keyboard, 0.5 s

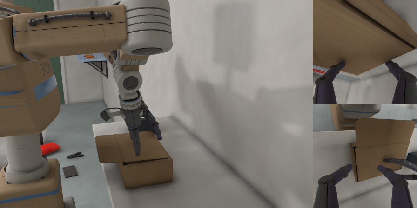R -69 361 791, 3 94 33, -19 -32 93, 61, tips 0 -39 146, 0 39 147. L -36 415 940, 31 81 -50, 69 17 70, 99, tips 0 59 146, 0 -57 146. Base. Camera 509, 0 29 96, 100 1 0

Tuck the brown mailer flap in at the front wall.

R> a87 r8 w84 i10 e9 j7 x1 L> w1
